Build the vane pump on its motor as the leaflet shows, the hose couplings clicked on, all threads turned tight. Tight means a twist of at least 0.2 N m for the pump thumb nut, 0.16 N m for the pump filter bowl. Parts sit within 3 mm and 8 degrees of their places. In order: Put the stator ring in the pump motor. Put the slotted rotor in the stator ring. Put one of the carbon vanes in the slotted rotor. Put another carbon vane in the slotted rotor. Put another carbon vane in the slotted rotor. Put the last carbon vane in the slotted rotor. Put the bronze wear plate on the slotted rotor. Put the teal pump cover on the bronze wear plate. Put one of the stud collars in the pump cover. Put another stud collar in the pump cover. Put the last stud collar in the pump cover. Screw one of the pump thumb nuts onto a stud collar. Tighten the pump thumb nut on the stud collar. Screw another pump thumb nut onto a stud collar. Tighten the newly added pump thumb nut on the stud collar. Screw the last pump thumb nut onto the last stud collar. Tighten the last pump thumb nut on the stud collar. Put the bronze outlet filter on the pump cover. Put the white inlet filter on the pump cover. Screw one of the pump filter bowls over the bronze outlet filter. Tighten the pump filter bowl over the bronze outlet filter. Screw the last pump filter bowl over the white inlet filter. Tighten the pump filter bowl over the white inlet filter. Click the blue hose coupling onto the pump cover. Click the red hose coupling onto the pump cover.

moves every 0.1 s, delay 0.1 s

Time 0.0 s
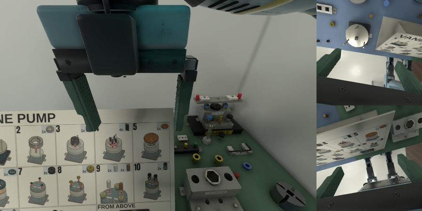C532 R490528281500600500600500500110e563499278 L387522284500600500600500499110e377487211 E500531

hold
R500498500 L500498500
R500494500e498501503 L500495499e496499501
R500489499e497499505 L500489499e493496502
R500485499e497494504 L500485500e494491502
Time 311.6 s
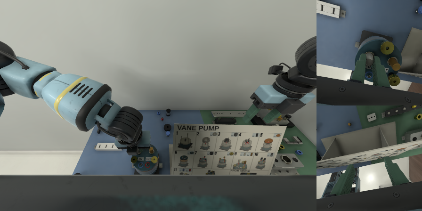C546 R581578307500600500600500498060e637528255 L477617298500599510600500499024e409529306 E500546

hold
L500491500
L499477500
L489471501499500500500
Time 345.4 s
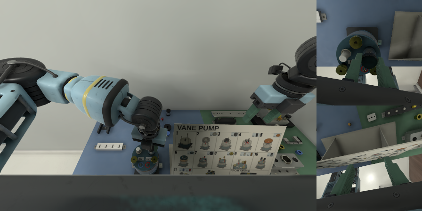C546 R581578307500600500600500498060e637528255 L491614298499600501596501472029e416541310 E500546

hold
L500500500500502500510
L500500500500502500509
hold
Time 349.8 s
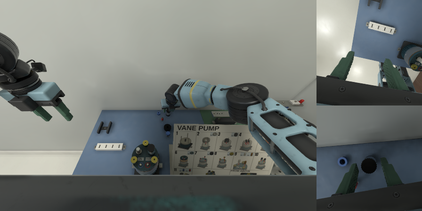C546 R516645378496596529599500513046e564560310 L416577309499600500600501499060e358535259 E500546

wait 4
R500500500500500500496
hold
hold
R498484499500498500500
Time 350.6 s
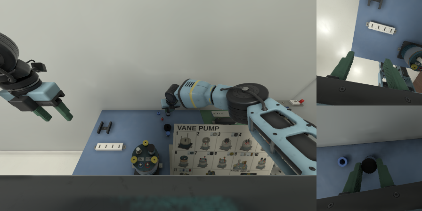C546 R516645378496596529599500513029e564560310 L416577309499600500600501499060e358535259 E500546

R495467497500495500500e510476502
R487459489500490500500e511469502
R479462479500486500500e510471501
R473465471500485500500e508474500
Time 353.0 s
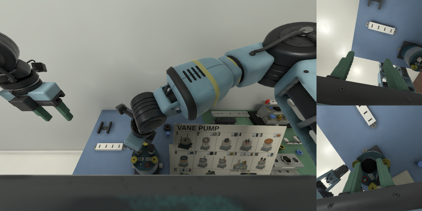C546 R477602299473596511537500593029e564525308 L416577309499600500600501499060e358535259 E500546

hold
R501502500501500499500
R501504500
R500505500
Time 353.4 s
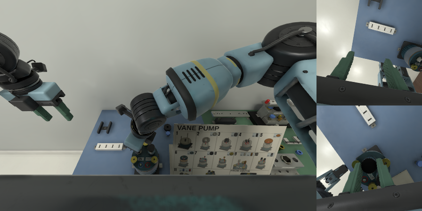C546 R477603299473596512537499593029e563525308 L416577309499600500600501499060e358535259 E500546

R500505500
R500505500
R500506500
R500506500
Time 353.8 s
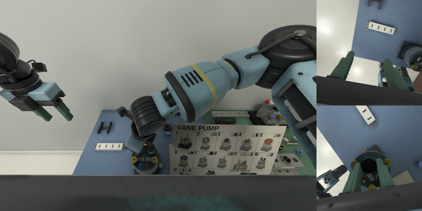C546 R477606299473596512537499593029e563526308 L416577309499600500600501499060e358535259 E500546

R500505500
R500505500
R500506500
R500506500
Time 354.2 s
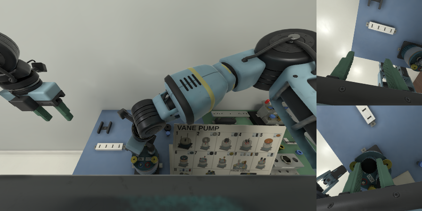C546 R477608299473596512538499593029e562528309 L416577309499600500600501499060e358535259 E500546

R500506500
R500505500
R500505500
R500505500
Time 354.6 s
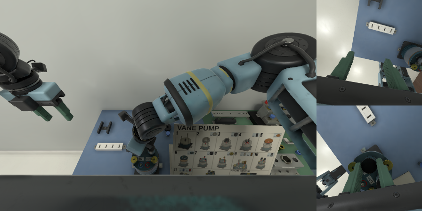C546 R477610299473596511537499593029e562530309 L416577309499600500600501499060e358535259 E500546

R500504500
hold
hold
R500500500
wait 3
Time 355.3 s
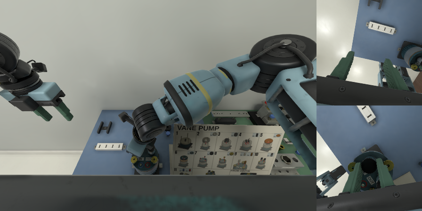C546 R477611299473596512537499593029e562530309 L416577309499600500600501499060e358535259 E500546

R500500500500500500510
R500500500500500500508
hold
hold
R500501501499500498500
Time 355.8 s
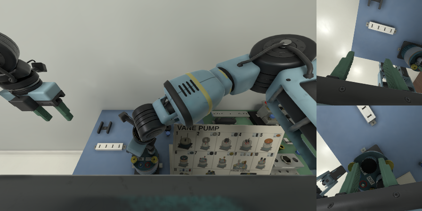C546 R477611299473596512537499593037e562530309 L416577309499600500600501499060e358535259 E500546

R500502501497500492500
R500503500494500485500
R499502500492500482500
R499501500493500484500
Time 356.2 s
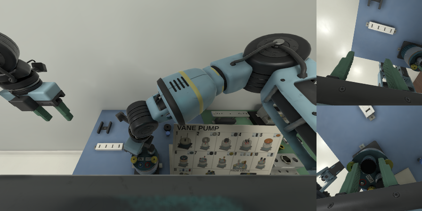C546 R477612299488599505537499593037e553530309 L416577309499600500600501499060e358535259 E500546

R500500499496500491500
hold
hold
R501500500500500500488
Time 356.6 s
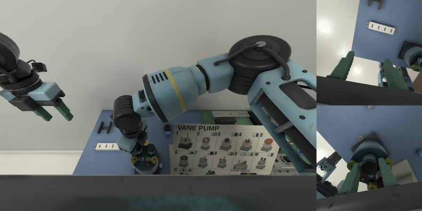C546 R477612299500600500537500593037e549530308 L416577309499600500600501499060e358535259 E500546

hold
hold
hold
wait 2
R500500501500521500500
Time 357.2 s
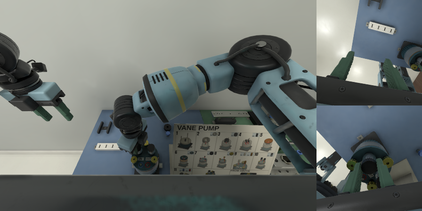C546 R477612299500600500537500593029e549530309 L416577309499600500600501499060e358535259 E500546

R500500501500542500500e497493498
R499501501500549500500
R499501501500549500500
R500500501500549500500e496492498
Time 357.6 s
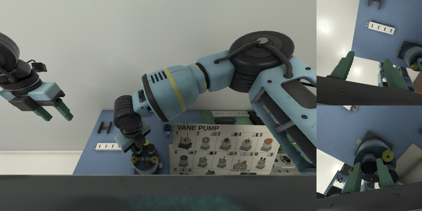C546 R477612299500600500582500557029e548528308 L416577309499600500600501499060e358535260 E500546

R500500501500550500500
R500500501500550500500
R500500501500550500500e495491496
R500500501500550500500
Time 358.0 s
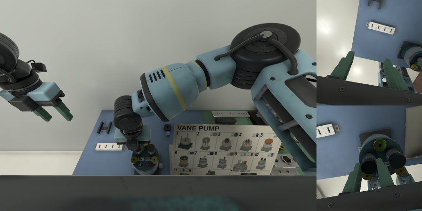C546 R477612299500600500600500495029e548525307 L416577309499600500600501499060e358535259 E500546

R499500501500549500500
R499500501500549500500e494490496
R500500501500546500510
R500500501500529500508
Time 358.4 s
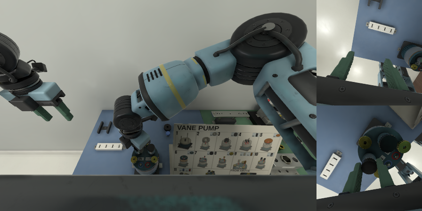C546 R477612299500600500570500428029e545521306 L416577309499600500600501499060e358535259 E500546

hold
R500501499500502500500
R500500499
hold
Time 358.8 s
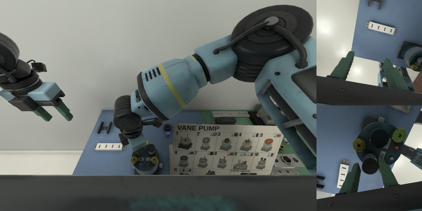C546 R477612299499600500548501412037e545519305 L416577309499600500600501499060e358535259 E500546

R500500500
hold
hold
R500500500500476500500e501504501
R500500500500453500500
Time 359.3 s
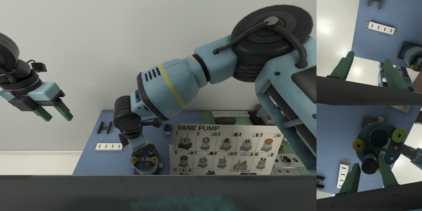C546 R477612299500600500560501420037e545520305 L416577309499600500600501499060e358535259 E500546

R500500500500446500500
R500500500500445500500e504510504
R500500501500445500500
R500500500500445500500
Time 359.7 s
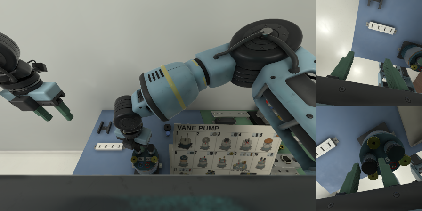C546 R477612299500600500600500491037e547525307 L416577309499600500600501499060e358535259 E500546

R500500500500445500500e503508502
R500500500500445500500
R500500500500445500500
R500501500500445500500e502507502
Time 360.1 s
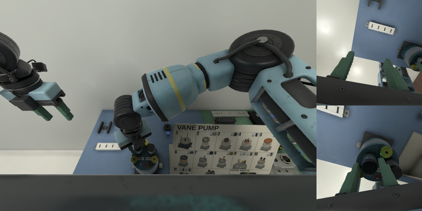C546 R477612299500600500574500567037e549530308 L416577309499600500600501499060e358535260 E500546

R500500500500444500500
R500500500500444500500
R500500500500445501500e502505502
R500500500501445501500
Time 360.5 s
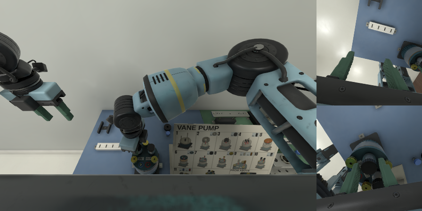C546 R477612299500600500509500600037e550532309 L416577309499600500600501499060e358535260 E500546

R500500500501445500500
R500500500500445500500e501504500
R500500500500445500500
R500500500500445500500
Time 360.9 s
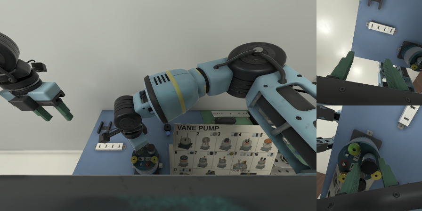C546 R477612299500600500425500566037e551534309 L416577309499600500600501499060e358535259 E500546

R500501500500445500500e501505501
R500500500500445500500
R500500500500445500500
R500500500500449500500e501503501
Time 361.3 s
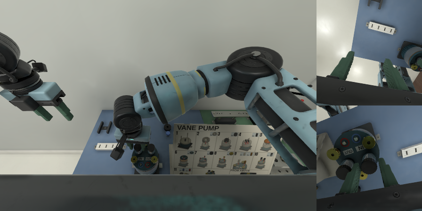C546 R477612299500600500400500500037e551536310 L416577309499600500600501499060e358535260 E500546

R500500500500468501500
R500500500500488500500
hold
R500500500500500500488
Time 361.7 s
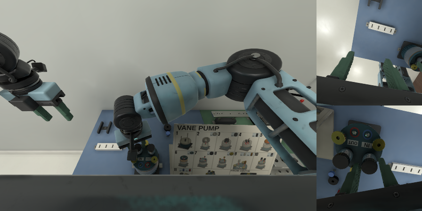C546 R477612299500600500408500461037e551537310 L416577309499600500600501499060e358535259 E500546

hold
hold
R500500500
R500500500500504500500
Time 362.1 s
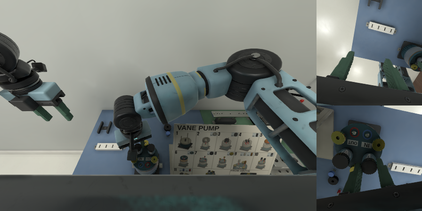C546 R477612299500600500408500461029e551537310 L416577309499600500600501499060e358535259 E500546

R500500500500524500500
R500500500500544500500e499495499
R500500500500553500500
R500500500500555500500
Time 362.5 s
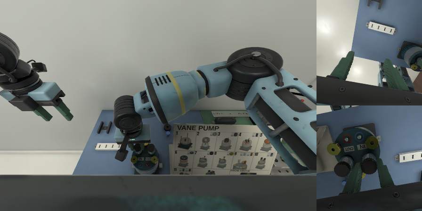C546 R477612299500600500401500515029e551536310 L416577309499600500600501499060e358535259 E500546

R500500500500555500500e498495499
R500500500500555500500
R499500500500556500500
R499500500500556500500e497494499
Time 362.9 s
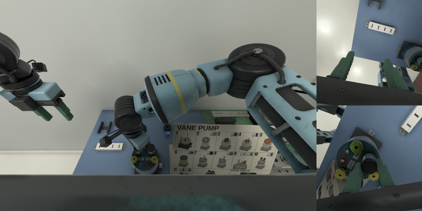C546 R477612299500600500437500577029e551534309 L416577309499600500600501499060e358535260 E500546

R499500500500555500500
R499500501500555500500e497493499
R499500501500555500500
R499500501499555500500e497493498
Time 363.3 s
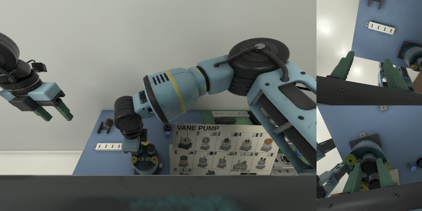C546 R477612299500600500515500599029e550531309 L416577309499600500600501499060e358535259 E500546

R499500501499555500500
R499500501500555500500
R499500501500556500500e497493498
R499500501500556500500
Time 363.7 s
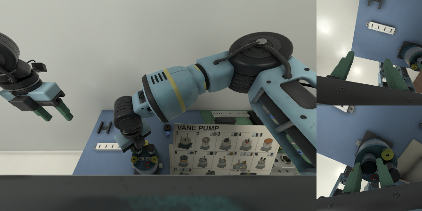C546 R477612299500600500589500546029e548528308 L416577309499600500600501499060e358535259 E500546

R499500501500555500500e496491497
R499500501500555500500
R499500501500555500500e496490497
R500500501500555500500
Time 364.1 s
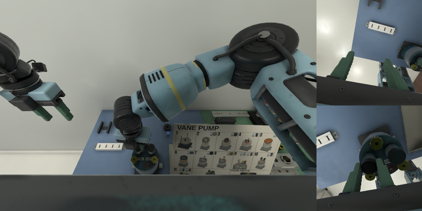C546 R477613299500600500594500465029e546524307 L416577309499600500600501499060e358535259 E500546

R500500501500556500500e495489496
R500500501500552500510
R500500501500532500509
R500500501500511500500
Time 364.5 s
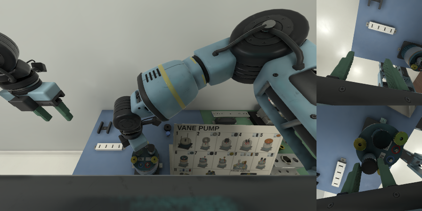C546 R477612299500600500550500413038e545520305 L416577309499600500600501499060e358535259 E500546

R500500500
R500500500500500500500
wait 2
R500500500500477500500
R500500500500453500500e504508503
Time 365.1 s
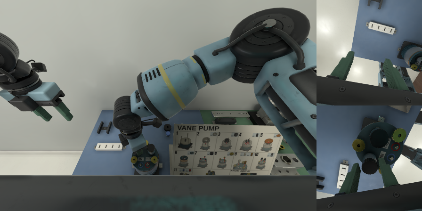C546 R477612299500600500560500420038e545521306 L416577309499600500600501499060e358535259 E500546

R500500500500445500500
R500500500500445500500
R500500500500445500500e504509503
R500500500500445500500
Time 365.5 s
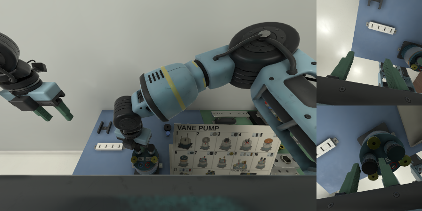C546 R477612299500600500600500491038e547526307 L416577309499600500600501499060e358535259 E500546

R500500500500445500500
R500501500500445500500e503508503
R500500500500445500500
R500500500500445500500e502506501
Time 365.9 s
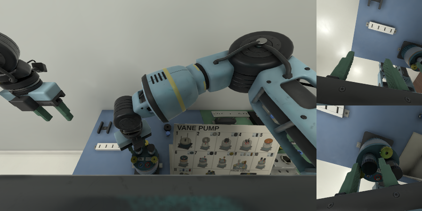C546 R477612299500600500574500568038e549529308 L416577309499600500600501499060e358535259 E500546

R500500500500445500500
R500500500500445500500
R500501500500445500500e502506502
R500500500500445500500
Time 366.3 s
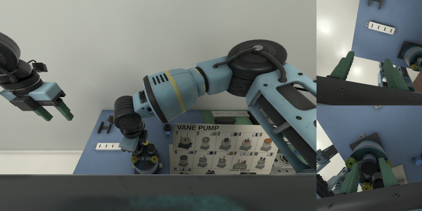C546 R477613299500600500499500600038e550533309 L416577309499600500600501499060e358535260 E500546

R500500500500445500500e501503501
R500500500500444501500
R500500500500444501500
R500500500500445500500e501504501
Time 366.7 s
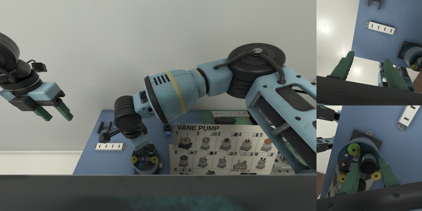C546 R477613299499600500425500566038e551535310 L416577309499600500600501499060e358535259 E500546

R500500500501445500500
R500500500501445500500
R500500500500445500500e501502500
R500500500500449500500
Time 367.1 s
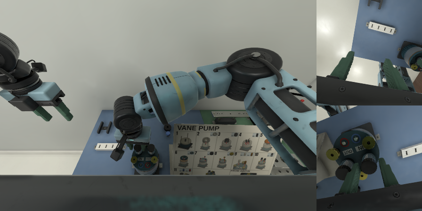C546 R477613299500600500401500489038e551536310 L416577309499600500600501499060e358535259 E500546

R500500500500468500500
hold
hold
R500500500500500500488
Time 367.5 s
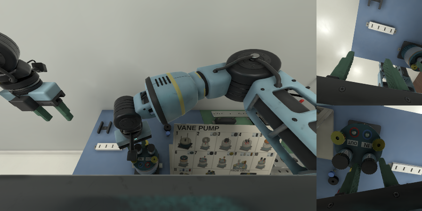C546 R477613299500600500408500462038e551537310 L416577309499600500600501499060e358535259 E500546

hold
hold
hold
R500500500500504500500
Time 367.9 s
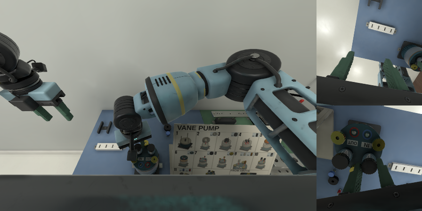C546 R477613299500600500408500461030e551537310 L416577309499600500600501499060e358535259 E500546

R500500500500523500496
R500500500500544500500e499495499
R500500500500553500500
R500500500500555500500
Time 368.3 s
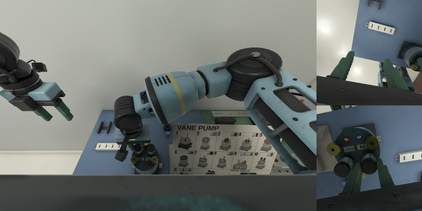C546 R477613299500600500401500515029e551536310 L416577309499600500600501499060e358535259 E500546

R500500500500556500500e499495500
R499500500500555500500
R499500500500555500500
R499500500500555500500e498494498
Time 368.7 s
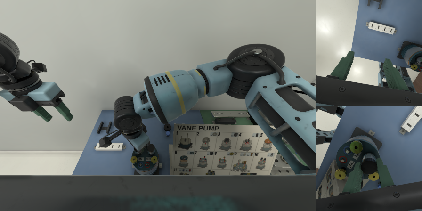C546 R477613299500600500445500584029e550534309 L416577309499600500600501499060e358535259 E500546

R499500500500555500500
R499500500500555500500e498493498
R499500501500556500500
R499500501500556500500e497494499
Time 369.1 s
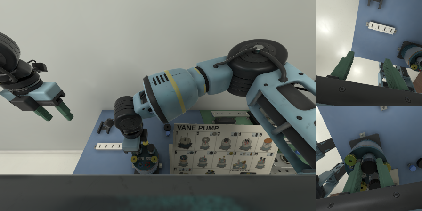C546 R477613299500600500525500597029e549532309 L416577309499600500600501499060e358535260 E500546

R499500501500555500500
R499500501500555500500e497493498
R499500501500555500500
R499500501500555500500e497492498
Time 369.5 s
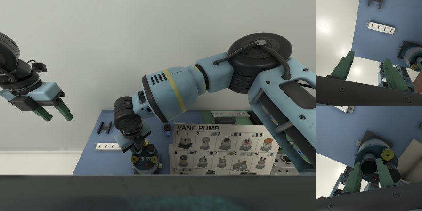C546 R477613299500600500583500555029e549529308 L416577309499600500600501499060e358535260 E500546

R499500501500556500500
R499500501500556500500e497491497
R500500501500555500500
R500500501500555500500e496489496
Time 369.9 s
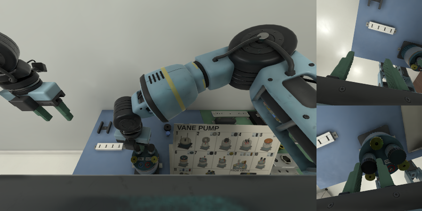C546 R477613299500600500597500475029e547526307 L416577309499600500600501499060e358535260 E500546

R500500501500555500500
R500500501500551500510
R500500501500532500508
R500500501500512500500
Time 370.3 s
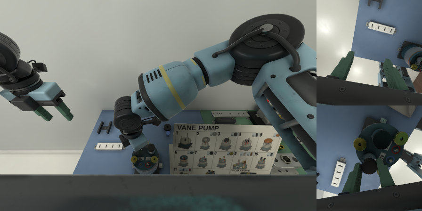C546 R477613299500600500553500415038e546522306 L416577309499600500600501499060e358535260 E500546

hold
hold
hold
R500500500500476500500e501501501
R500500500500453500500
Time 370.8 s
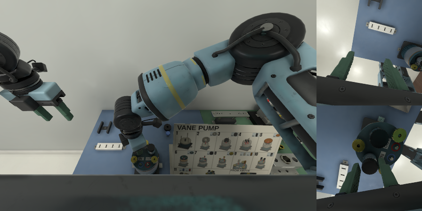C546 R477613299500600500548500413037e545522306 L416577309499600500600501499060e358535260 E500546

R500500500500446500500
R500500500500445500500e504509503
R500500500500445500500
R500500500500445500500
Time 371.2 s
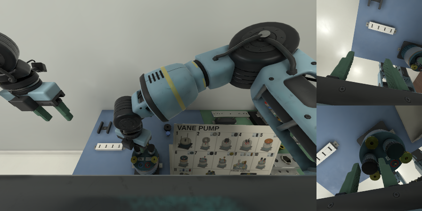C546 R477613299500600500598500480037e547526307 L416577309499600500600501499060e358535259 E500546

R500500500500445500500e503508502
R500500500500445500500
R500500500500445500500e503506502
R500501500500445500500
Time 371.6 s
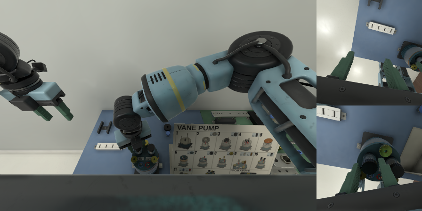C546 R477613299500600500580500559037e549530309 L416577309499600500600501499060e358535260 E500546

R500500500500445500500e502505502
R500500500500445501500
R500500500500444501500
R500500500500445500500e501504500
